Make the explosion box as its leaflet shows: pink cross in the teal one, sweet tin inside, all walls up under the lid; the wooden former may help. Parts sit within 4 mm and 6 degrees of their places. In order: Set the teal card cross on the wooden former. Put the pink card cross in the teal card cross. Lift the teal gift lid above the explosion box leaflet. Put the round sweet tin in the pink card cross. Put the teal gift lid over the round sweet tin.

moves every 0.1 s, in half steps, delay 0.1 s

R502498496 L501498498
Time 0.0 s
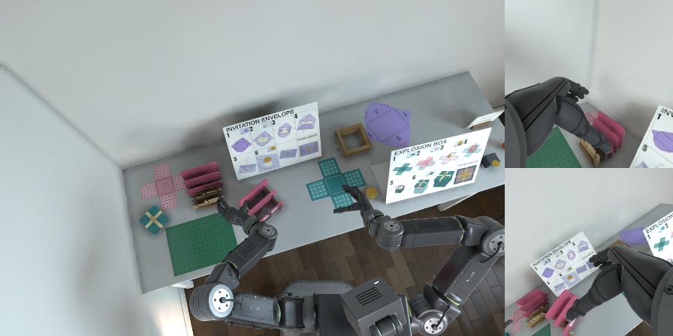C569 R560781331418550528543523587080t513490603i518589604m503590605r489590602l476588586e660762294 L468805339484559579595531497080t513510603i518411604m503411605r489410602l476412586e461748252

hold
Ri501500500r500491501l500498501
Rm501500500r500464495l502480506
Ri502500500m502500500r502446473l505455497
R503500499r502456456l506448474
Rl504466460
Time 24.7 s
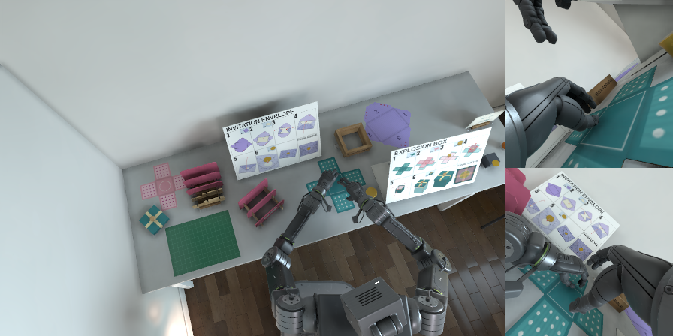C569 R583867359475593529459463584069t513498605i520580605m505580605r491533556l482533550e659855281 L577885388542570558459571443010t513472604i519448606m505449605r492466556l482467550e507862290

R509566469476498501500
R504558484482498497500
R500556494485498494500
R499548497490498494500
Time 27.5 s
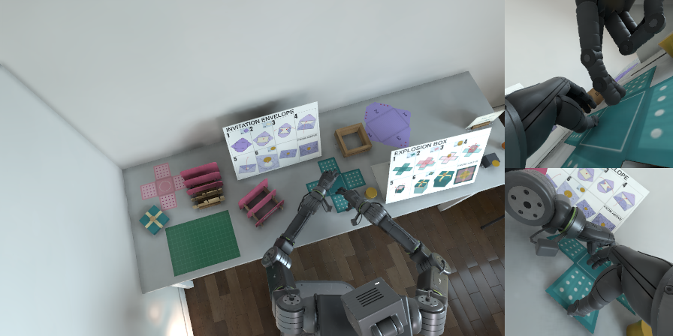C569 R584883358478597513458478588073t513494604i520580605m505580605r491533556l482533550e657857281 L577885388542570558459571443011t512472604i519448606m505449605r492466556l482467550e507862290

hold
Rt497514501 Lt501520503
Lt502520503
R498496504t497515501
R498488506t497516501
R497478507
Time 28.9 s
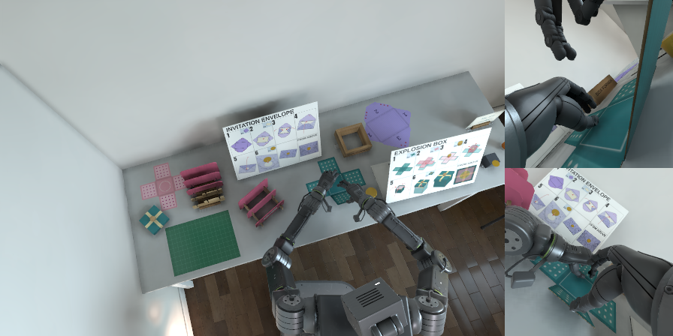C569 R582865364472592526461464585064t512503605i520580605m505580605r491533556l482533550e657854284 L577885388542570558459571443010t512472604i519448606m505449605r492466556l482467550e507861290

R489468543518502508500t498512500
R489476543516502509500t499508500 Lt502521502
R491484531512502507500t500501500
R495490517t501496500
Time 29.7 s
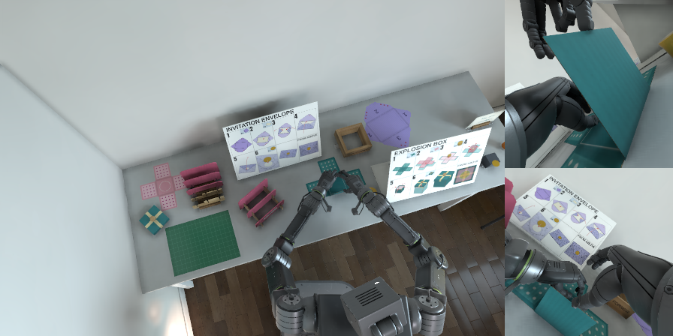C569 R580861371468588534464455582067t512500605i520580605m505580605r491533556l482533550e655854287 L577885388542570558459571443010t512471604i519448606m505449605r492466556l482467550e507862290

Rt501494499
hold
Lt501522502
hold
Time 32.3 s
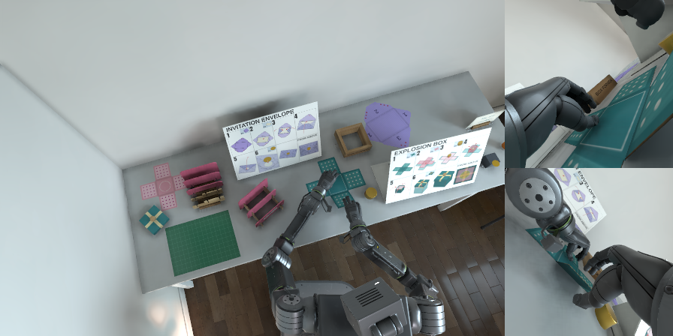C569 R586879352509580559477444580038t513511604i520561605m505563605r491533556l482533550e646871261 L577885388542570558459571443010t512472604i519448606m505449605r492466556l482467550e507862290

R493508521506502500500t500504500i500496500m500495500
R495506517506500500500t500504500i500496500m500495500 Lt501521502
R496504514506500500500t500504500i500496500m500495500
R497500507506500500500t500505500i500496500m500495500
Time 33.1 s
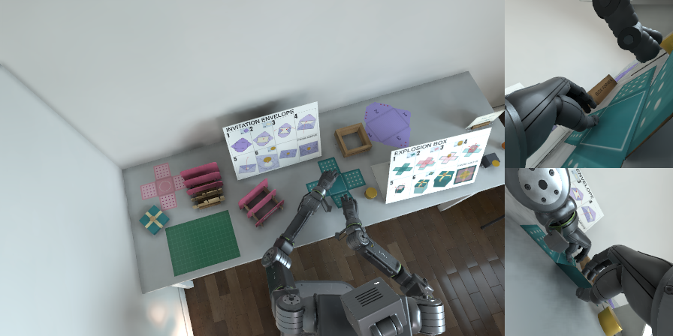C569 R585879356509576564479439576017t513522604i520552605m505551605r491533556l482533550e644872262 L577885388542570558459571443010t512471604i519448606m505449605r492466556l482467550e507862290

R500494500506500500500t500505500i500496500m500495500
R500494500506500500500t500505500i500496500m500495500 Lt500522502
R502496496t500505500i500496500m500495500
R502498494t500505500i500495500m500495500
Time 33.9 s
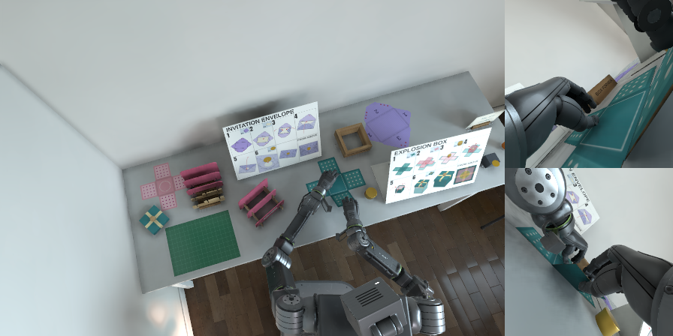C569 R586878355509574567479436574000t513531605i520543606m505543606r491533556l482533550e644872261 L577885388542570558459571443010t512472604i519448606m505449605r492466556l482467550e507862290

Rt502520490i497490495m499489493r500500498l501500498
Rt504531482i495484491m498484489r500500497
Rt504533480i495483491m498484489
Rt504532481r500500497l501500498
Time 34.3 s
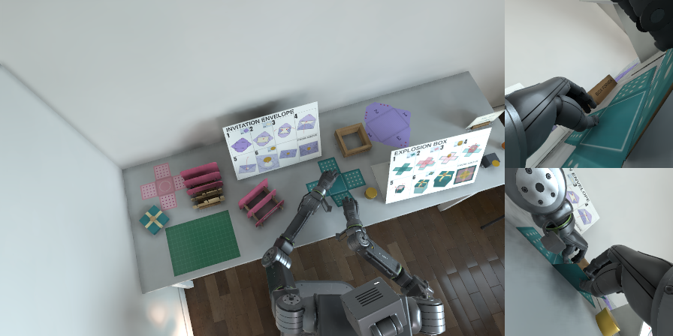C569 R586878355509574567479436574000t513533604i520542605m505541605r491533553l482533548e644872261 L577885388542570558459571443010t512472604i519448606m505449605r492466556l482467550e507862290

R501498498i495485492 L501494498
R501496498r500500498l501500498 L499466497
R501492498r500500498l500500498 L498430495
R501490498 L495398491
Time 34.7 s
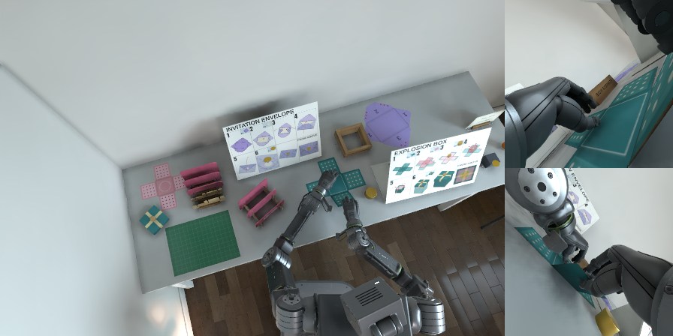C569 R586878355508574567479436574000t513534604i520542605m505541605r492533551l483533546e644872261 L577882388542571557459571443022t512483606i519448606m505449605r492466556l482467550e506862289

R499478497502500501500r500500498l500500498 L494378489t500495500
R500460496506500502500 L493370486t500484499
R501434498509500504500 L490370487t500482499
R501408498514500504500m498484490r500501499l500501499e506490522 L490368487t500488498
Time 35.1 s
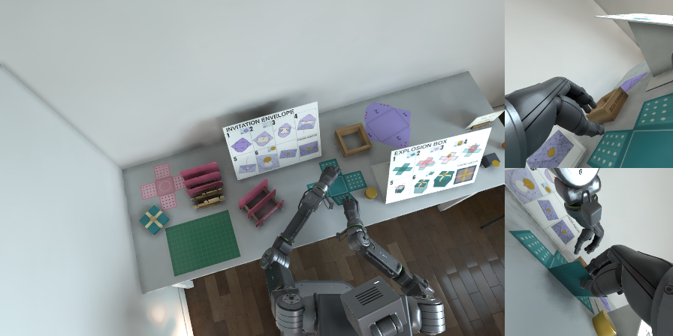C569 R586874355508573568480435573000t513534603i520542605m505541604r492533549l482533544e645872261 L576863386541571557458571443021t512482606i519448606m505449605r492466556l482467550e504861290

R501386498517500505500e505488530 L490368487
R500374496522500505500e503486536 L493368486
R500368496522500505500 L493370486
R500364496524500505500t504530482i495484491r500501499l500501499 L491370485
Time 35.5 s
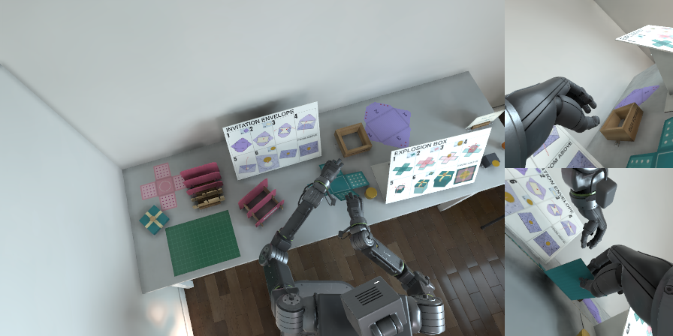C569 R586852355506565576482426565000t513535603i520542605m505542605r492534549l482534544e645870267 L575838384542571557459571443012t512473604i519448606m505449605r492466556l482467550e503857295

R500366496521500507500 L490372487
R502368496521500507500e487480553 L490376487
R501380498519500506500e489478554 L492388488
R501398498518500503500i496483491m498483489r500501499e489478547 L494406489
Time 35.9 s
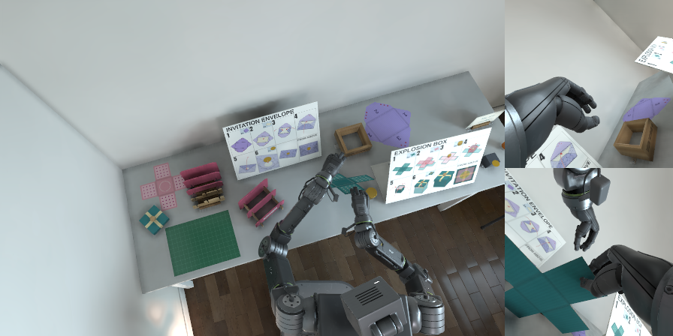C569 R586830355503556583484419556000t513535603i519542605m505542605r492535548l482535543e643867275 L573818382542571557459571443012t512473604i519448606m505449605r492466556l482467550e503849302

R499428497512500503500e490484535 L497432492
R500460496508500501500
hold
L499494497
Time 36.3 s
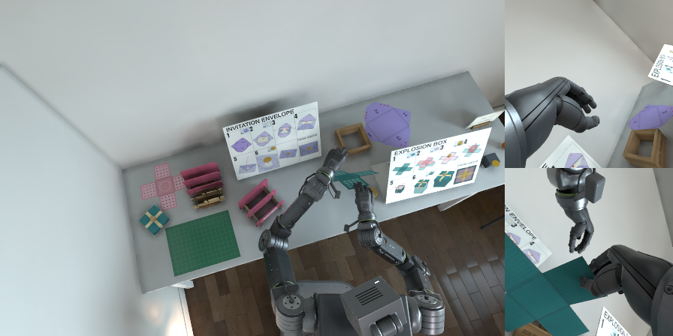C569 R586821355503552586485415551000t513535603i519542605m505542605r492536547l482535543e641865279 L573809382541571557458571443012t512473604i519448606m505449605r492466556l482467550e504844305

hold
hold
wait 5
R510498528t504529483m498483488r499501500
R520498560
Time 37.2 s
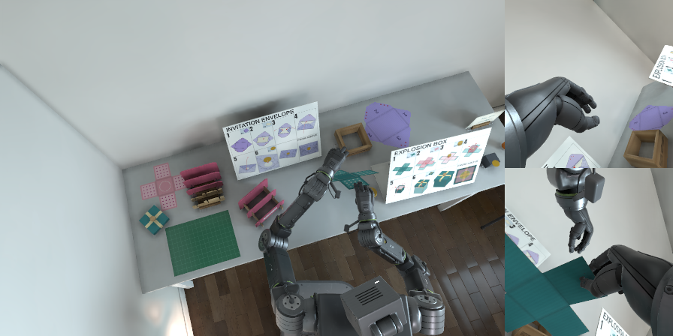C569 R586821356503551586486415551000t513535603i519542605m505541605r492536547l482535543e642865279 L572809382542571557459571443012t512473604i519448606m505449605r492466556l482467550e504844305

R531498593
R537498609e517466542 L501500498
R541498616e516462546
R542496619e513458547
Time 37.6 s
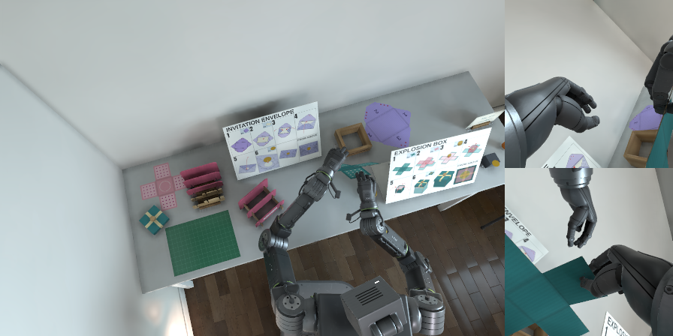C569 R590821371503552586485415551000t513535603i519542605m505541605r491536547l482535543e644860286 L572809382542571557459571443012t512473604i519448606m505449605r492466556l482467550e504845305

R542496619e507456546
R540496618501498498500
R540498618502496496500
R540498618502494494500
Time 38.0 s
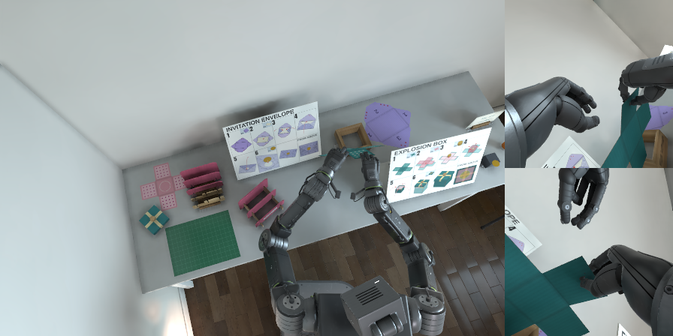C569 R596821391503552586485416551000t513535603i519542605m505541605r491536547l482535543e645852293 L573809382542571557459571443012t512473604i519448606m505449605r492466556l482467550e504844305

R540496618502494494500
R541498615502494494500
R537504604502494494500
R533514587502494494500
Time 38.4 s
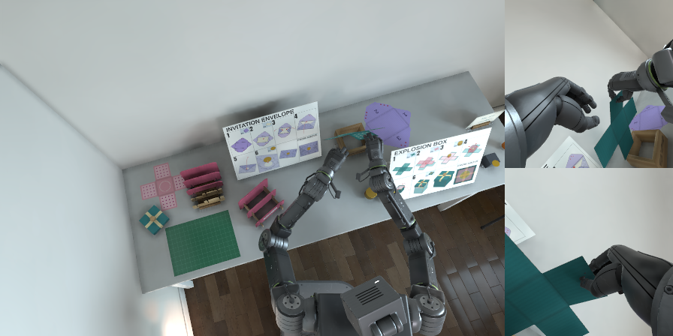C569 R603822413501551586480416550000t513535603i519542605m505541605r491536547l482535543e642843302 L573809382541571557459571443012t512473604i519448606m505449605r492466556l482467550e504844305

R524534551
R515552517
R511564485t504528484
R509570467
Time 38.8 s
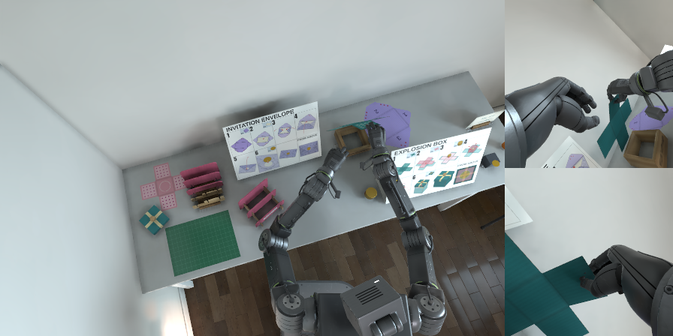C569 R606828420501550587478416549000t513535603i519542605m505541605r491536547l482535543e640843302 L573809382542571557459571443012t512473604i519448606m505449605r492466556l482467550e504844305

R511572457
R511574457
R510576461
R506578470
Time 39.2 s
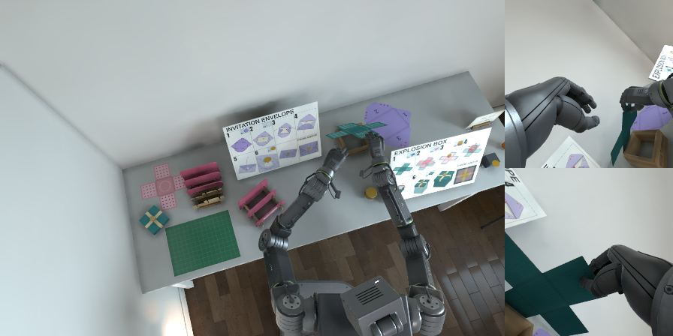C569 R609841413501550587478416549000t513535603i519542605m505541605r491536547l482535543e640853295 L573809382542571557459571443012t512473604i519448606m505449605r492466556l482467550e504844305

R504580480494500498500e485532472
R503582488489500495500e495516485
R501576492483502495500e509502495
R501568492479502493500e515494500
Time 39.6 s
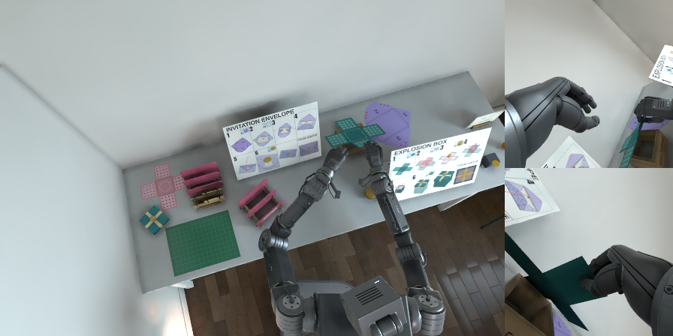C569 R609855410502554584476419553000t513535603i519542605m505541605r491536547l482535543e638857291 L573809382542571557459571443012t512473604i519448606m505449605r492466556l482467550e504844305

R503554488479502493500
R504542486483502495500
R503526488488500497500
hold
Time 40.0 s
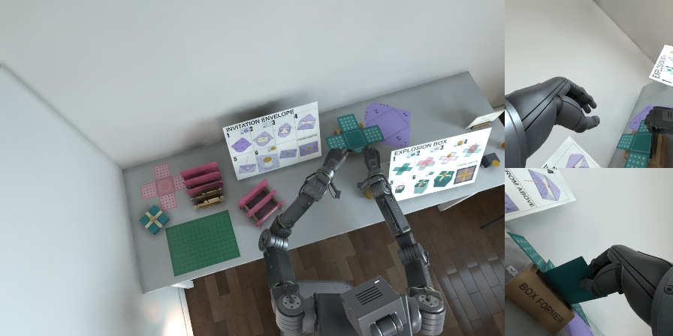C569 R610863409504562579474425561000t513535603i519542605m505541605r491536547l482535543e641857290 L573809382542571557459571443012t512473604i519448606m505449605r492466556l482467550e504844305

hold
R499498497498500499500
hold
hold
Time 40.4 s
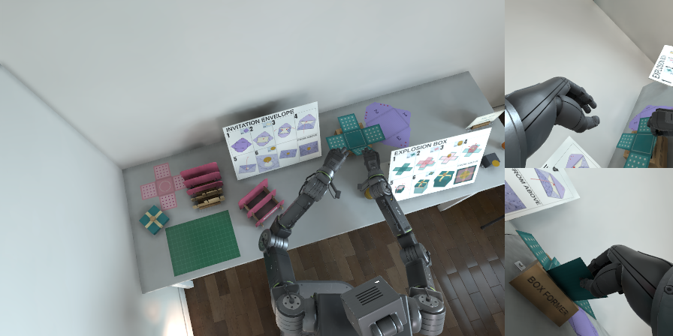C569 R610864408504563577474426562000t513535603i519542605m505541605r491536547l482535543e642856290 L573809382542571557459571443012t512473604i519448606m505449605r492466556l482467550e504844305

hold
hold
hold
hold
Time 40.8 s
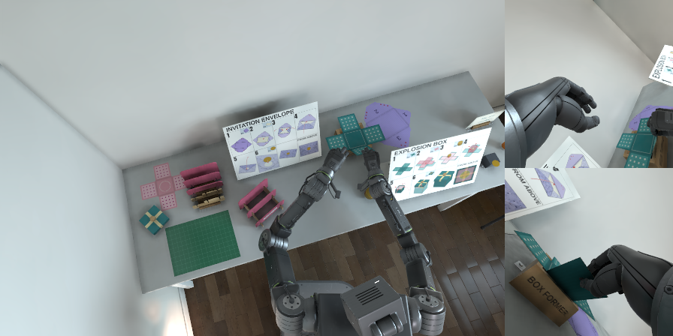C569 R610864408505563577474426562000t513535603i519542605m505541605r491536547l482535543e642856290 L573809382542571557459571443012t512473604i519448606m505449605r492466556l482467550e504844305

Rt501515494i498491496m499491495
Rt499500500i500499500m500499500
Rt500499500i500501500m500501500
Rt500499500i500502500m501502500
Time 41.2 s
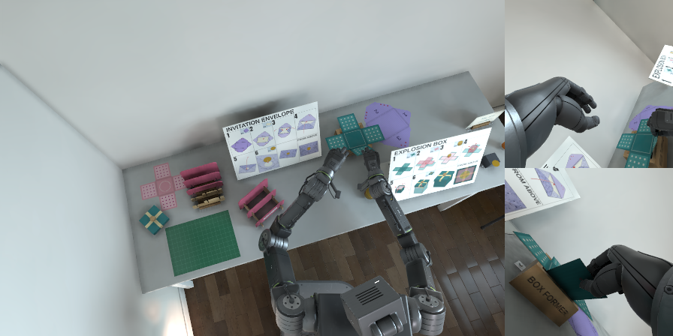C569 R610864408505563577474426562000t513532604i520543605m505542605r491536547l482535543e642856290 L573809382542571557459571443012t512473604i519448606m505449605r492466556l482467550e504844305

Rt500499499i500502499m500502499
Rt500499499i500503499m500503499
Rt500491500i499510500m500511500r500498502l500500502
Rt500488501i500512501m500514501r500499502l500499503
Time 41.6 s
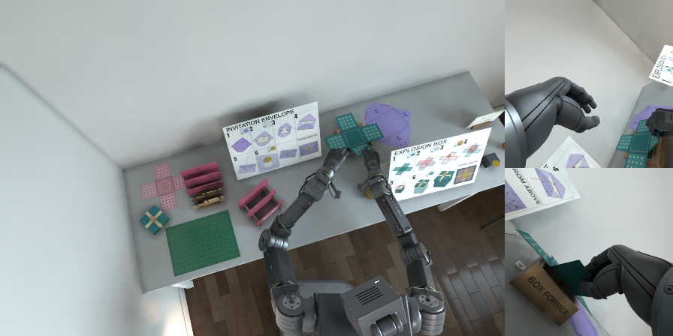C569 R610864408505564577474426562004t513530603i520547605m505546604r491536547l482535543e643856290 L573809382542571557459571443012t512473604i519448606m505449605r492466556l482467550e504844305

Ri500510501r500498505l501498505
Rr500500504l500499503
Rr500499503l500500503
Rr500500502l500500502
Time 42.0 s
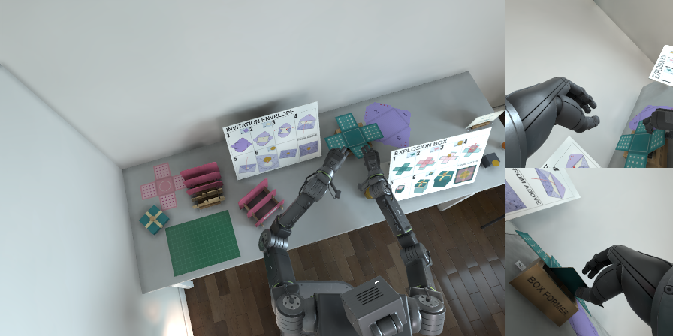C569 R610864408505564577474426562025t513519604i520557606m505558605r491534552l481533547e643856290 L573809382542571557459571443012t512473604i519448606m505449605r492466556l482467550e504844305

R500504496 L499484497
R501512487r500500502l501500501 L499462497
R501520481l501500501 L499432497
R502522475 L499410497e500436537
